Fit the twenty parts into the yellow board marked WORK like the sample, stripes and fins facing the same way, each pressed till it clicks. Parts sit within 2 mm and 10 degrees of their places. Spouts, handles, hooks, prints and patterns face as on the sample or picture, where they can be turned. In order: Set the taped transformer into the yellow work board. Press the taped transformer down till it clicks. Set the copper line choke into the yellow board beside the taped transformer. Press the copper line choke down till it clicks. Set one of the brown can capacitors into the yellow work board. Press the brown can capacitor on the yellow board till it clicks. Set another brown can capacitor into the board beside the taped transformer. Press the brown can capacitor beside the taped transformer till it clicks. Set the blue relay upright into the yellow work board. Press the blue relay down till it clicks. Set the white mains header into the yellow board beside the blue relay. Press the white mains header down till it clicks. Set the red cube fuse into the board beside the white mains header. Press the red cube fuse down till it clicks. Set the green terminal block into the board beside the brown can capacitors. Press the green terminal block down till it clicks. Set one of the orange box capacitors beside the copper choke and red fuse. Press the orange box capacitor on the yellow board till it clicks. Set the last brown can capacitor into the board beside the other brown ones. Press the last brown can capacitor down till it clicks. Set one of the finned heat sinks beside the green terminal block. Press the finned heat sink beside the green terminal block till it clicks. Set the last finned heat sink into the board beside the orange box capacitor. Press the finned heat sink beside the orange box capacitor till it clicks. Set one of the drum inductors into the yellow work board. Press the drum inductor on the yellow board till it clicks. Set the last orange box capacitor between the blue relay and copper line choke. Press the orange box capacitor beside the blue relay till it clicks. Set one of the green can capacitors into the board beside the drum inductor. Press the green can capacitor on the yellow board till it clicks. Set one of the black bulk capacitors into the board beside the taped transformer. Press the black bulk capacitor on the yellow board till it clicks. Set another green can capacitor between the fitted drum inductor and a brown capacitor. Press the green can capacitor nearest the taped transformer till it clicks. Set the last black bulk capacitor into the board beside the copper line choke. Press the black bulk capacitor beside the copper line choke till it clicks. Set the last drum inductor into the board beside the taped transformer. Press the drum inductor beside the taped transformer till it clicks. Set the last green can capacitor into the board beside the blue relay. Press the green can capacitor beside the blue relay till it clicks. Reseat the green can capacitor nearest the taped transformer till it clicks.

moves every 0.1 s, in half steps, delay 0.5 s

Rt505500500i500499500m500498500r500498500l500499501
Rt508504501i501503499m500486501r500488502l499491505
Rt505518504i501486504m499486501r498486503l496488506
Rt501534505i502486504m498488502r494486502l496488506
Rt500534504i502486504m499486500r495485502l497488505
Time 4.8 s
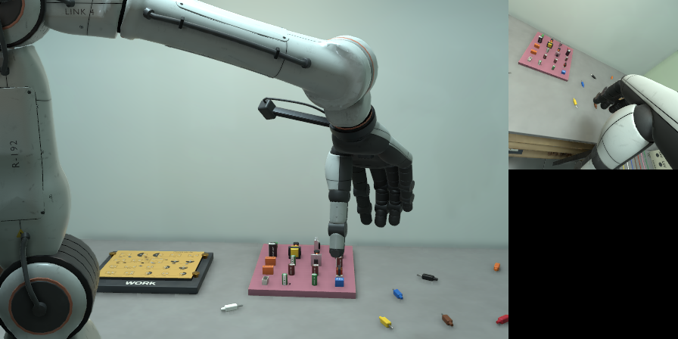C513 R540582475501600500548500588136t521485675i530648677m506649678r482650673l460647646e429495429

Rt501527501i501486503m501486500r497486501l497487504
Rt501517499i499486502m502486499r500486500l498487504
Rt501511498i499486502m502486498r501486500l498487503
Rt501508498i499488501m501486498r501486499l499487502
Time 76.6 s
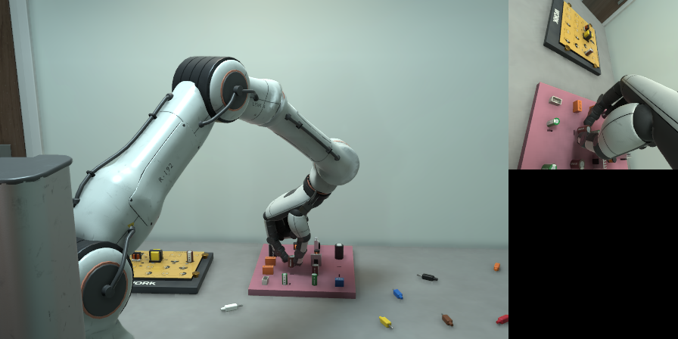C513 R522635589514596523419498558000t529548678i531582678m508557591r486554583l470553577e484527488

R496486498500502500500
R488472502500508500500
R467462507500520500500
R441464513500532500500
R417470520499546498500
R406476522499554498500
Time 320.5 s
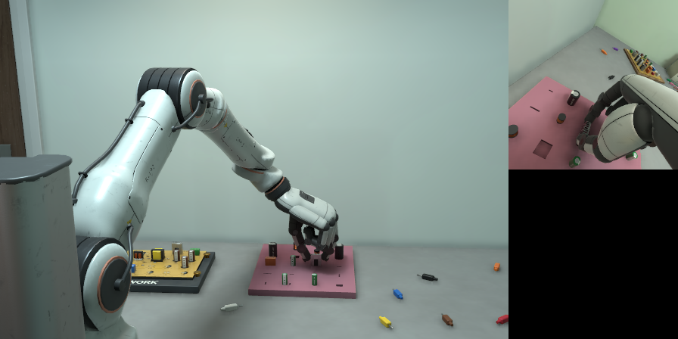C513 R537639598505599514599497487007t530545677i532589679m508557591r486553583l470554577e466531503

R499492498
R499484498
R499474498
R502472499
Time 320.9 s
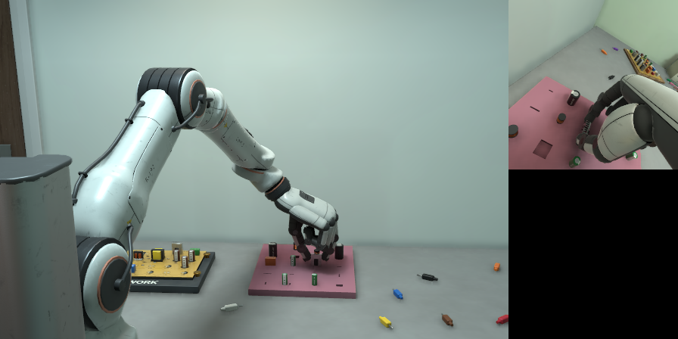C513 R537639598505599514599497487007t531545677i532589679m508557591r486553583l470554577e466531503

R502480499
hold
hold
hold
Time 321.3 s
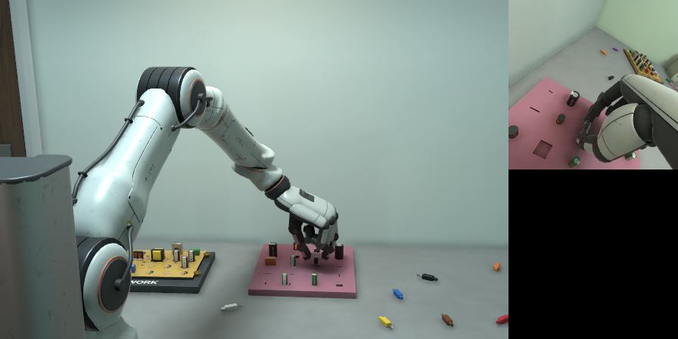C513 R537637598505599514599497487007t531546677i532590679m508557591r486553583l470554577e465530502

R499498498
hold
hold
hold
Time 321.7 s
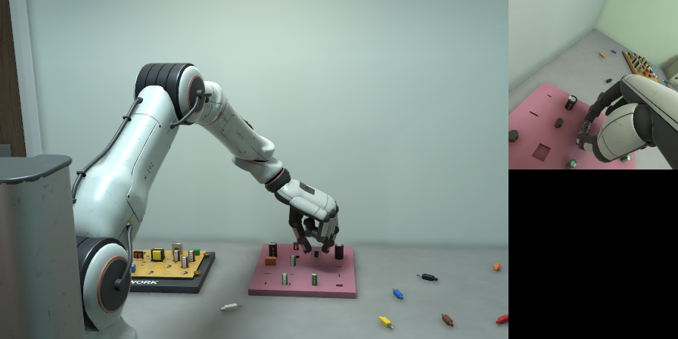C513 R537634598505599514599497487007t531546677i532590679m508557591r486553583l470554577e465529501

hold
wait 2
R493486498
R484474500
R464470504
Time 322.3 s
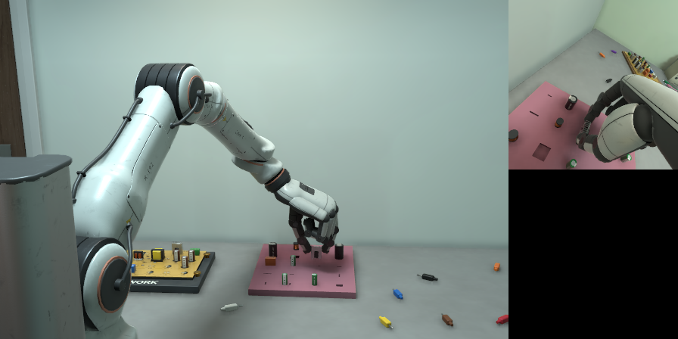C513 R537634598505599514599497487007t531546677i532590679m508557591r486553583l470554577e465530501

R442472509
R421476514502500499500
R406480516
R398488515
R395490518
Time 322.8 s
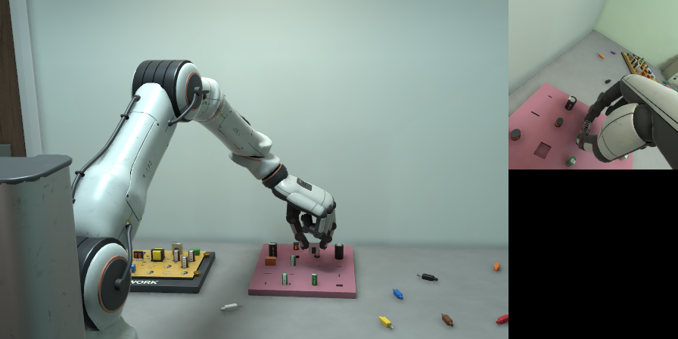C513 R533630598505599514599497487006t531546677i532590679m508557591r486553583l470554577e463527500

R395494518500498500500
R395494518
R394496516
R395496518500500500500
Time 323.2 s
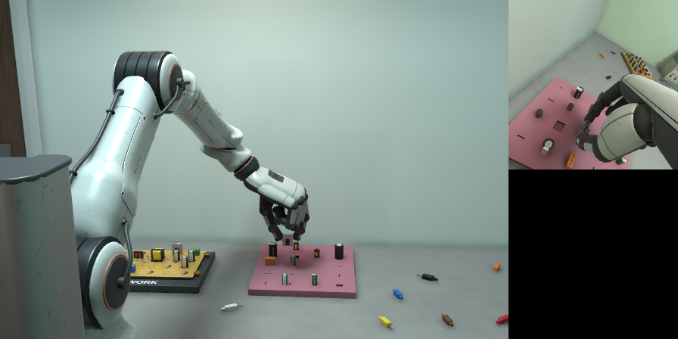C513 R514626602506599515599496486006t531546677i532590679m508557591r486553583l470554577e454524500

R395496518
R395496518
R396498516500498500500
R395496518
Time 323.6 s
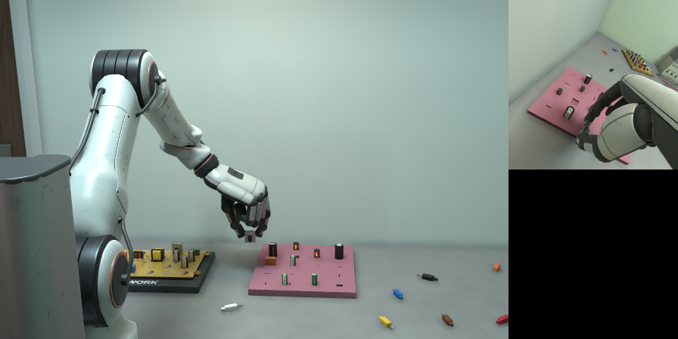C513 R490625606507599515599495487006t531546677i532590679m508557591r486553583l470554577e445524501

R395496518
R398496518
R398498518
R396500516500500500500
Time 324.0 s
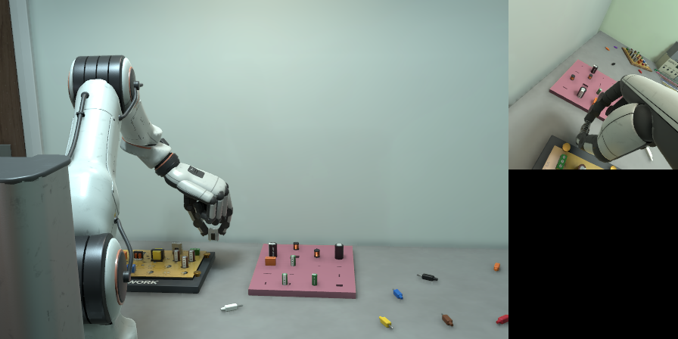C513 R467625610508598516599494487006t531546677i532590679m508557591r486553583l470554577e435527503

R399502517
R406506516503498500500
R418512514
R431520511
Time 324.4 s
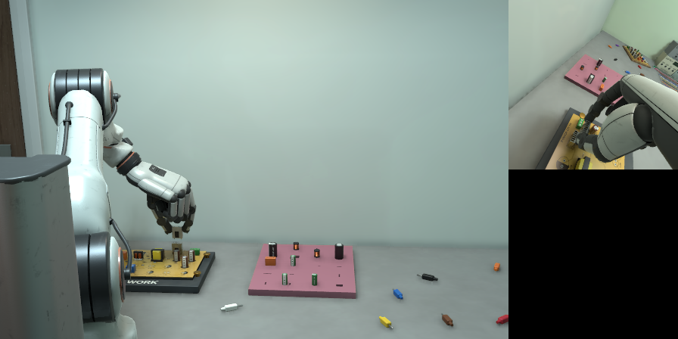C513 R444624615508599515599494487006t531546677i532590679m508557591r486553583l470554577e425533507

R454528507
R475532505
R491530502
R499520498
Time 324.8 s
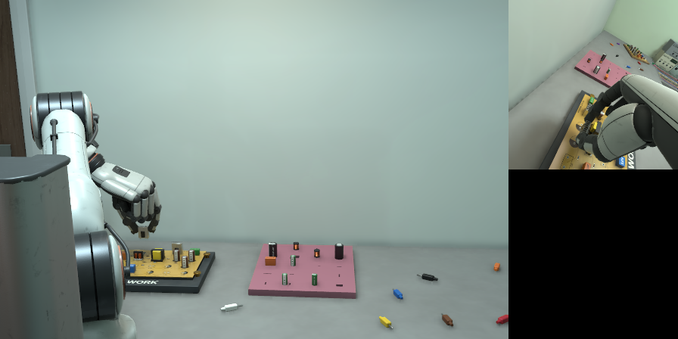C513 R422626618509598516599493488006t531546677i532590679m508557591r486553583l470554577e415544511

R503508497
hold
hold
hold
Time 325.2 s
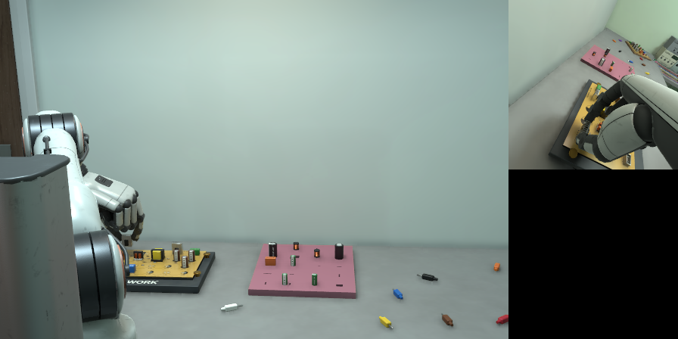C513 R415633620509598516599493488006t531546677i532590679m508557591r486553583l470554577e411552513

hold
hold
R503496497
R505496496
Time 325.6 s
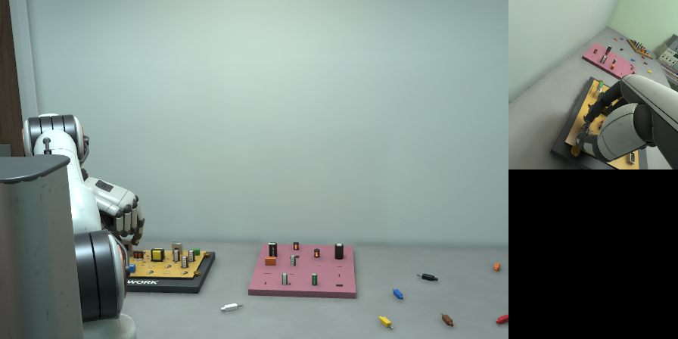C513 R415634620508598516599494488006t531546677i532590679m508557591r486553583l470554577e411552513

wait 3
R500500497499500498500
R500502497499502498500
R500504497499502498500
R502504499
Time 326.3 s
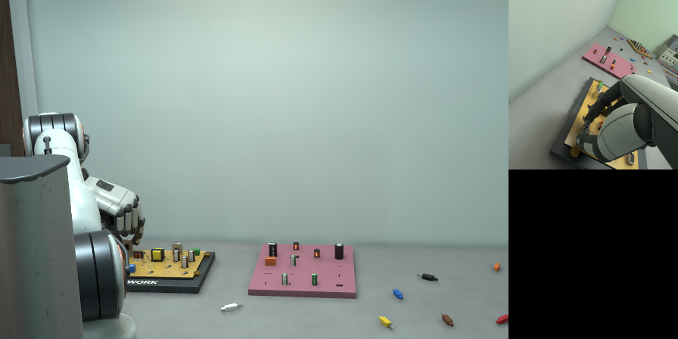C513 R416634620508598516599494488006t531546677i532590679m508557591r486553583l470554577e411551513

R502504499
hold
R500500497
hold
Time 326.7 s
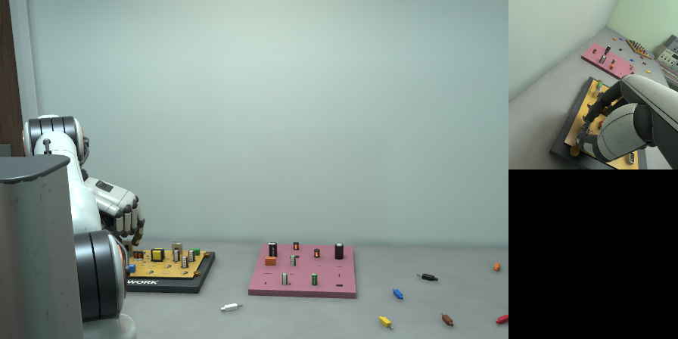C513 R416635619509598515599493487006t531546677i532590679m508557591r486553583l470554577e411553513

hold
hold
Rt503495500i499503500
Rt505495500
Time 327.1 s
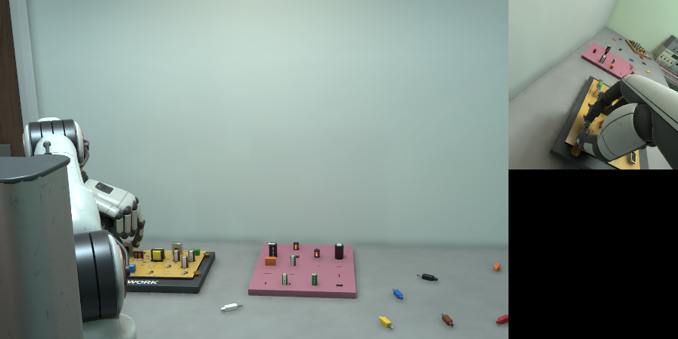C513 R415636620509598515599493487006t531546677i532590679m508557591r486553583l470554577e410554514

hold
R503498497t500496500i499501500
Rt496498500i499499499
Rt495499500
hold
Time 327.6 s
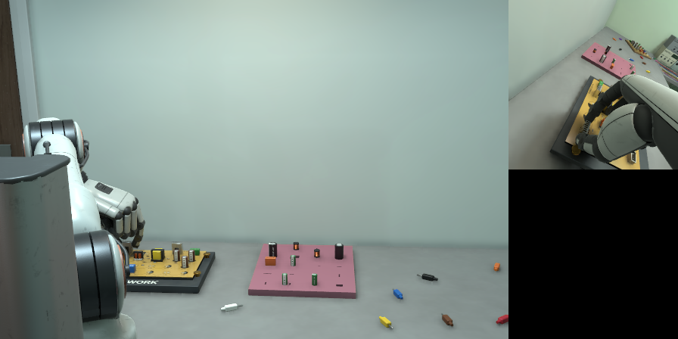C513 R415636620509598515599493487011t534543677i531592679m508557591r486553583l470554577e410554514

hold
Rt499500500
hold
hold
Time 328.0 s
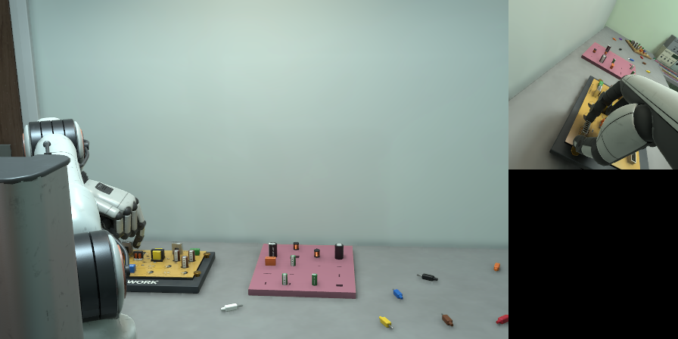C513 R416636619509598515599493487014t532540677i530592678m508557591r486553583l470554577e410554514

R502486499
R502474499498498501500
R504466499496496501500
R510470499491494502500
R520478502488492505500
R530486501485488504500
R533496501485488504500
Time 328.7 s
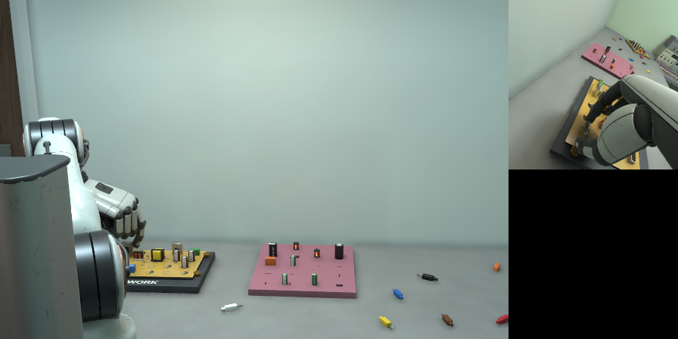C513 R415634620509598515599493487013t530540677i530592678m508557591r486553583l470554577e411553513

R530500501488490505500
R521504500494494502500
R509504498
R500508497
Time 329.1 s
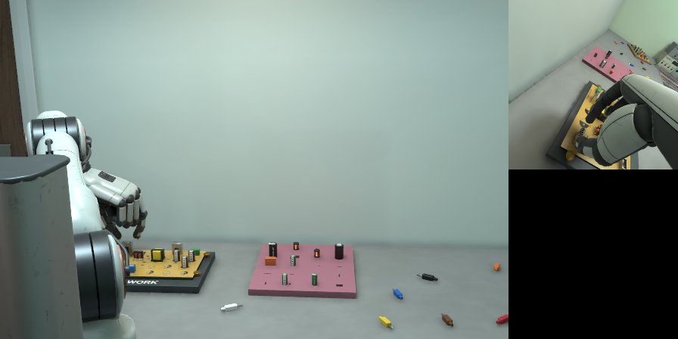C513 R418629620506599508600494493013t530540677i530592678m508557591r486553583l470554577e413553514

R500514497
R500518497
R500524494
R500532494t500498501
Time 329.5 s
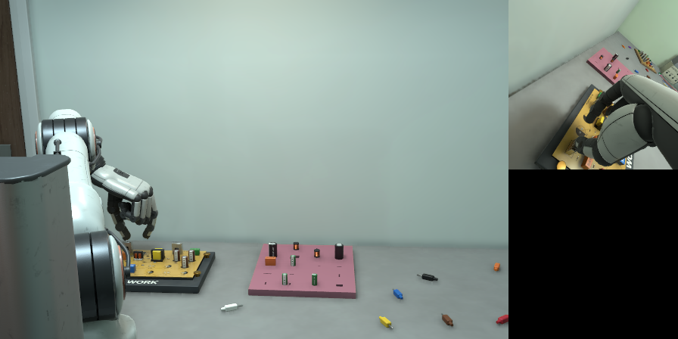C513 R423630620504600501600496500013t530540677i530592678m508557591r486553583l470554577e416553515

R502538493497500497500t501496502
R504538492t502492503
Rt501489504
Rt500485504
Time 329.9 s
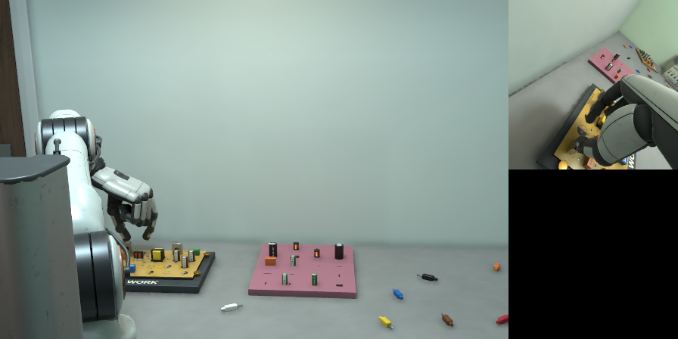C513 R422631620503600502600497500011t529542676i530592678m508557591r486553583l470554577e416553515

Rt500482503
R501536492t500480502
R501526492t500479501
R504510492493498495500t500479501
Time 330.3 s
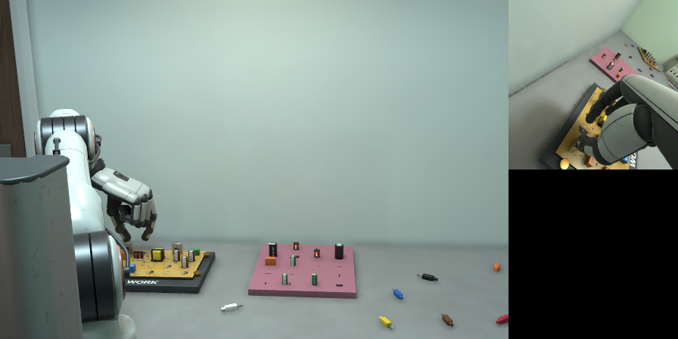C513 R422631620502600503600498501009t529544676i530592678m508557591r486553583l470554577e416552515

R522492495491488495500t500480500
R547478500489478496500t501485500
R580470506486464496500t501504500
R599474509483456496500t501515500
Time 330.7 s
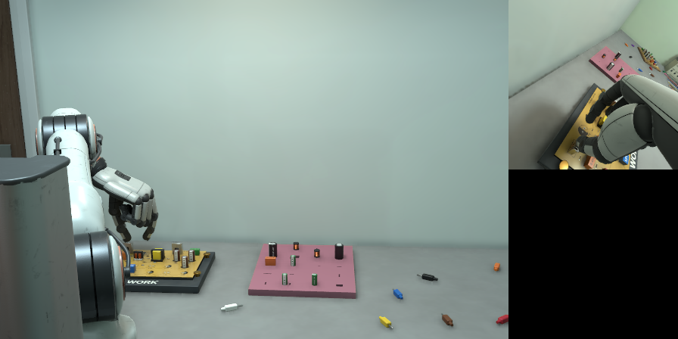C513 R423631620502600503600498500012t528541677i530592678m508557591r486553583l470554577e416552515

R607484509482452494500t500516500
R611490508482448491500t500511499
R609494508485450492500
R611496508485450489500
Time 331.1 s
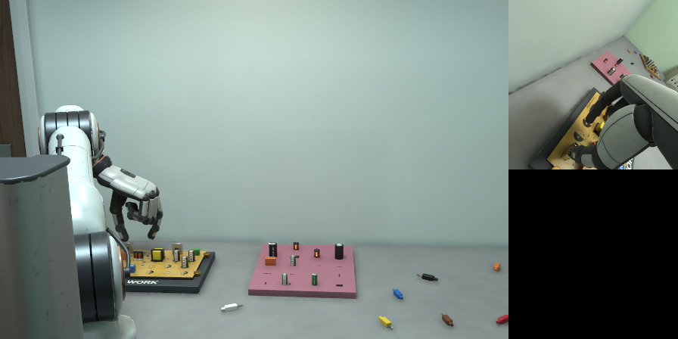C513 R430628620504600496599497513032t529521678i530592678m508557591r486553583l470554577e421546514

R609498508487448487500t500501500
R609498508488448486500
R610498507490448485500
R609500505493450485500
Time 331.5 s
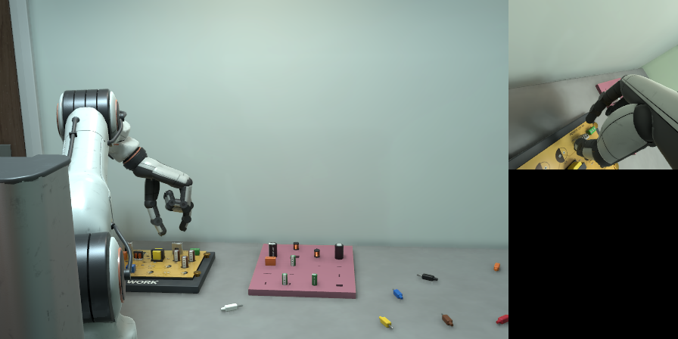C513 R454626622513598484587496549015t530538677i530592678m508557591r486553583l470554577e432538511

R608500504494450484500
R610500504495448481500
R608502504497448481500
R603504502499452483500
